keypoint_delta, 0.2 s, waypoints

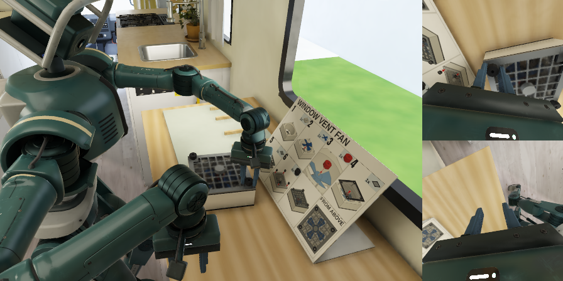R -42 515 323, 0 100 2, -99 0 -15, 43. L 115 590 654, 0 100 0, -96 0 28, 25. Base. Camera 1543, 0 56 83, 100 0 0

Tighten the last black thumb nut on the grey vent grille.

R500500500 L500500500515500515485500485
